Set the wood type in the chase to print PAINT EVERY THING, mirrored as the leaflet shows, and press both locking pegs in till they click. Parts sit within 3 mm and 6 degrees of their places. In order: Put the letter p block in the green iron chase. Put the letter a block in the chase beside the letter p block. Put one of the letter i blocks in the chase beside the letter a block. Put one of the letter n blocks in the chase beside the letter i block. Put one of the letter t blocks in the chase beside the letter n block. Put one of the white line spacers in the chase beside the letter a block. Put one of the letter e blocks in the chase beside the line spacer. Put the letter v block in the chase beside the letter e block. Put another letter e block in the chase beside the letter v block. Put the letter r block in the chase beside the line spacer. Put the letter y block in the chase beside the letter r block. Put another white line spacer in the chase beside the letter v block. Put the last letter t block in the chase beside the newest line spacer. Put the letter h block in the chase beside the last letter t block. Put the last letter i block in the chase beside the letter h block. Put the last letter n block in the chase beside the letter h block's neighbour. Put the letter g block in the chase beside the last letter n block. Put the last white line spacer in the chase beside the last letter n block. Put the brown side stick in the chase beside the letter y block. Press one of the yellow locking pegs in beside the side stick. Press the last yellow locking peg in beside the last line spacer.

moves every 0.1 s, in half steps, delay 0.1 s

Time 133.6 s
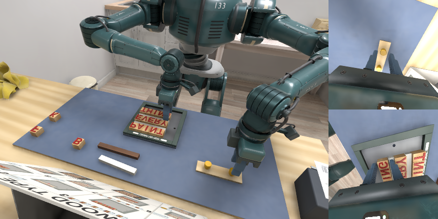C537 R509604382500600500473500404037e441542413 L555601326500600500474500404032e614534370

R488478479
R471482454498502501500
R454484426498504501491
R444488407500504500500
R439492398500504500500
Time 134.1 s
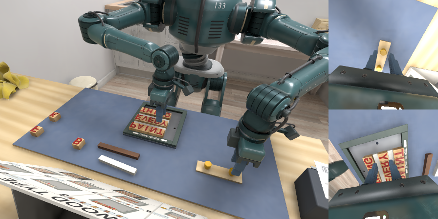C537 R502598369500600500472500404028e441538413 L555601326500600500474500404032e614533370

R436498397497506500500
R435502396497506500500
R435510396498506501500
R439516398497504502500
R446518410497504502500
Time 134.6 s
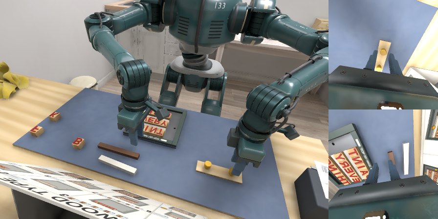C537 R485599341500600500467500406028e448538409 L554601326500600500474500404032e614533370

R456516428
R472512456
R487508477
R495504491
R499502496498502501500
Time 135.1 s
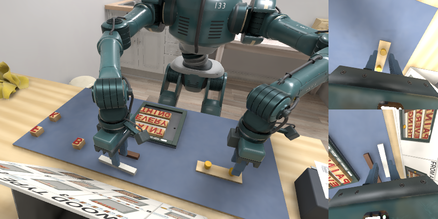C537 R477602328500600499465499406028e463540402 L555601326500600500474500404032e614533370

hold
hold
R500500500
hold
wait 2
R494514502
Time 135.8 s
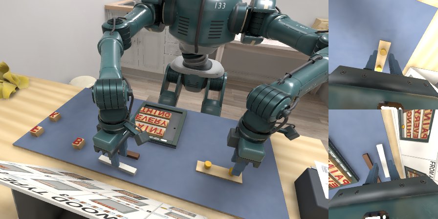C537 R476602328499600498465498407028e463540402 L555601326500600500474500404032e614534370

R485528504
R485534504500498500500
R491530502
R496518501
hold
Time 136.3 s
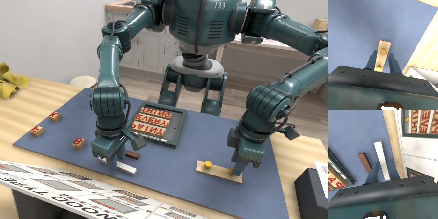C537 R474608328499600498465498406028e463543403 L554601326500600500474500404032e614534370

hold
R500500500500500500483
hold
hold
hold
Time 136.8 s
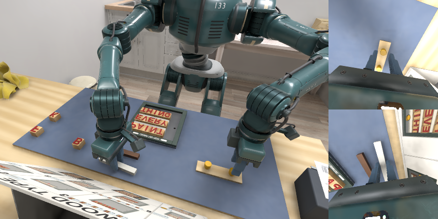C537 R474609328499600498465498406016e463543403 L555601326500600500474500404032e614533370

R501498502
R501496502500500500494
R500490500
R499478498
R500466500
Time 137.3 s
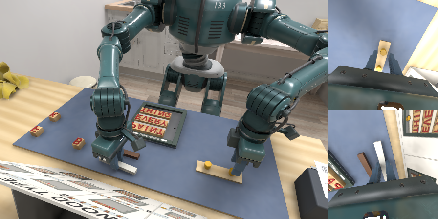C537 R474609329499600498465498406015e462543403 L555601326500600500474500404032e614534370

R503458508
R509458521
R519468543502498499500
R529478569
R537486588502498499500
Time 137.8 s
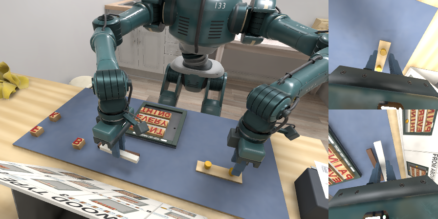C537 R476598333499600498466498406015e453538406 L555601326500600500474500404032e614534370

R541488600502496499500
R543490606503496498500
R543494606503496498500
R545502605503496498500
R545506605503496498500
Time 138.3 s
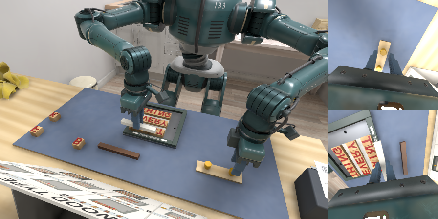C537 R486595359500600498469498405015e436537416 L555601326500600500474500404032e614534370

R545510605502496499500e478498520
R542516602503496500500e486504514
R538518590503496500500e493510508
R532516572
R520512548502498499500
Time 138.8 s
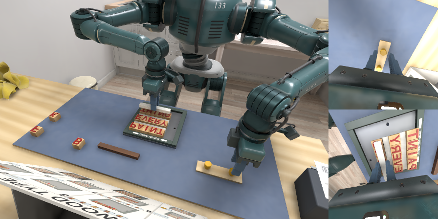C537 R497598386500600499473499404015e431538421 L555601326500600500474500404032e614533370

R510508525
R505504509
hold
hold
hold
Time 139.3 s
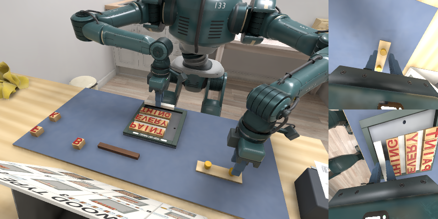C537 R500600393500600500473500404015e431539422 L555601326500600500474500404032e614533370

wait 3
R501510502
R500522503500498500500
R498528501
R499524498
R498516501
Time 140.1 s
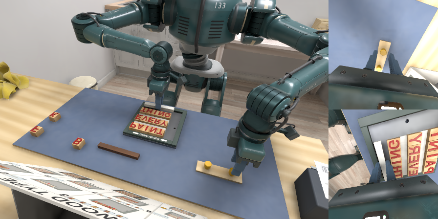C537 R500603393500600500474500403015e431541422 L555601326500600500474500404032e614533370

R497510502
hold
R499500498500500500510
R500500500500500500504
R500498500
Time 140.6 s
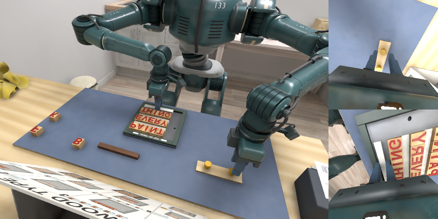C537 R500606393500600500474500403018e431542422 L555601326500600500474500404032e614533370

R500490500
R501484502
R505486519
R510492535500500500513
R512500541
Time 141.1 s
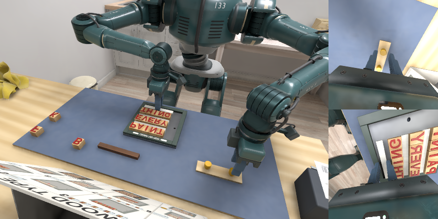C537 R500603395500600500474500403019e430541422 L555601326500600500474500404032e614533370

R511506537
R507512522
R502516506501500502500
R498512494
R496504485
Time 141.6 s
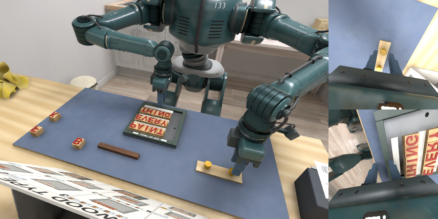C537 R502605402500600500474500403032e430543423 L555601326500600500474500404032e614533370

R496504485
R497508487
R497506490
R497502492
hold
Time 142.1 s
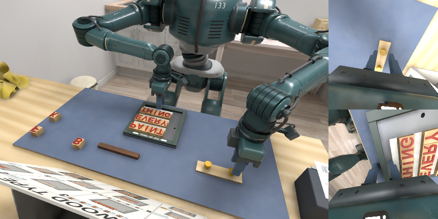C537 R502607399500600500474500403032e431544422 L555601326500600500474500404032e614533370

hold
R502500503
R502496506
R502482506
R500470500
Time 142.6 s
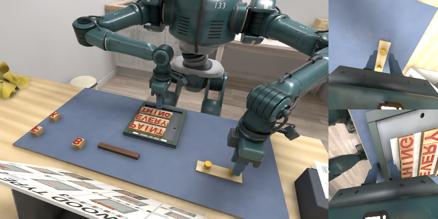C537 R502607399500600500474500403032e431544422 L555601326500600500474500404032e614533370

R495466491
R490470477
R476478447
R464484419500502500496
R453490399e505484493
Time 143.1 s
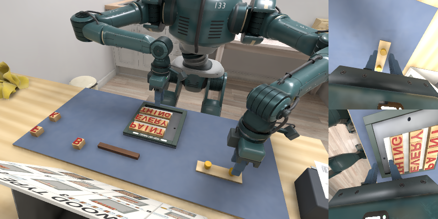C537 R499599394500600500474500403032e430540423 L555601326500600500474500404032e614533370

R447492389e510482487
R446498387
R446504387
R448510386498502501500
R448516390
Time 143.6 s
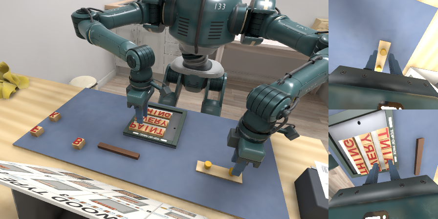C537 R486598365500600501473501404028e434537419 L555601325500600500474500404032e614534370

R455520405
R463518422
R476514450
R489508476
R495504491
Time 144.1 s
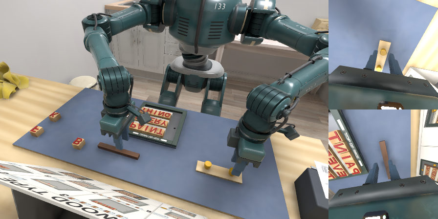C537 R475602342501600501472501404028e445539410 L555601326500600500474500404032e614534370

hold
hold
hold
hold
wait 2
R493514501
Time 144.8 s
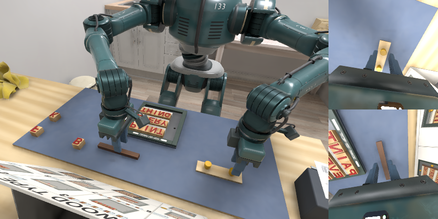C537 R474602341500600500472500404028e446540410 L555601326500600500474500404032e614534370

R485528504
R485532504
R490526503500500500483
R496516501
hold
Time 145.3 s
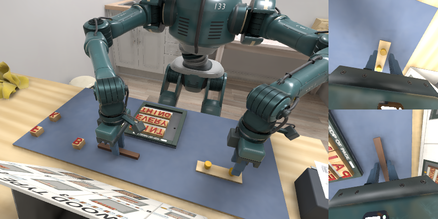C537 R472608341500600500472500404023e445542411 L554601326500600500474500404032e614534370

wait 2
R500496500500500500494
R500490500
R500478500
R503466500500502500500
R507458505500508500500
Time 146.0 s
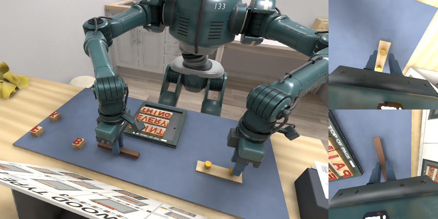C537 R472607341500600500472500404015e445542411 L555601326500600500474500404032e614534370

R516458510500518500500
R537468524500538500500
R560480540500560500500
R575486550500576500500
R582488555500584500500
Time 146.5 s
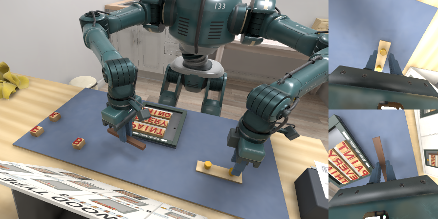C537 R480598346500600500447500415015e442537412 L555601326500600500474500404032e614534370

R586494557499588498500
R585500555499588498500
R585508555500588500500
R582512555500584500500
R570516549500574500500
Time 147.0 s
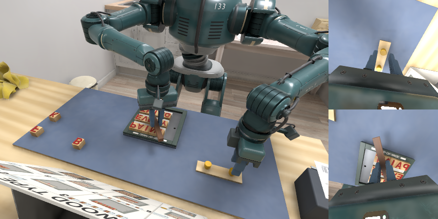C537 R502596361500600500402500479015e445538410 L554601326500600500474500404032e614534370

R557514539500560500500
R537510524500540500500
R518506513500520500500
hold
R503500500499502498500
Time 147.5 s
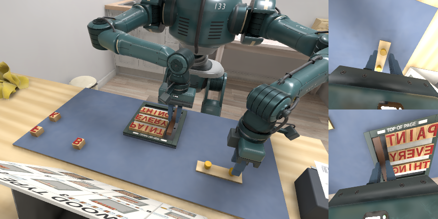C537 R515599370500600500403499524015e450541408 L555601326500600500474500404032e614534370

R502500499
hold
hold
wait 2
R499512498e500496500
R497522500e504504499
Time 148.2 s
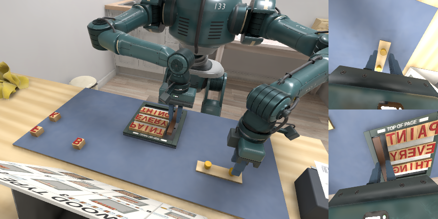C537 R515600371500600500403500526015e449542408 L555601326500600500474500404032e614534370

R500526500
R500524500 L500502500
R499516498 L500510500
R500510497 L500520500
R500504497 L500524500
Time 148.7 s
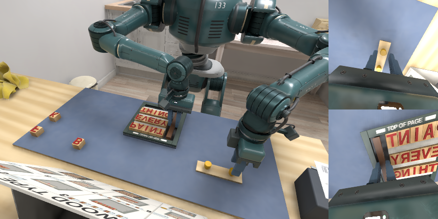C537 R515605370500600500403500526015e450544408 L555602326500600500474500404032e614534370

R499502498501500502510 L499520498500500500477
R499500498501500502504 L500512500
hold
hold
hold
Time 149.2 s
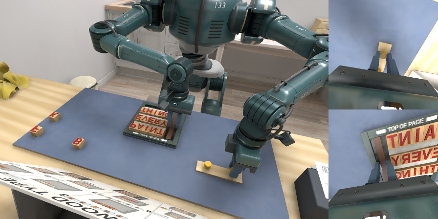C537 R515606370500600501403500526019e450544408 L554606326500600500474500404019e613536370

hold
R500500500
R500492500
R503484500
R519484495
R538492490500500500513
R543500489
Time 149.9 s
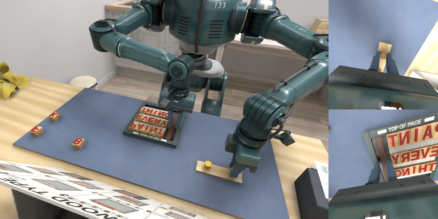C537 R516603370500600500403500526019e452543407 L554606326500600500474500404019e613536370

R538506490
R521514494
R504516499
R491510502
R485504504
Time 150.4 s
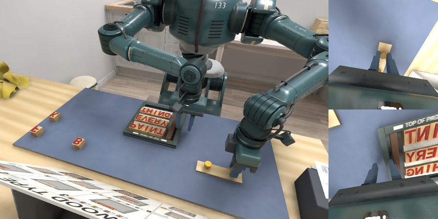C537 R524605368499600501404499526032e459544404 L555606326500600500474500404019e613536370

R485506504
R487508503
R491506502
R494502502
R496500501
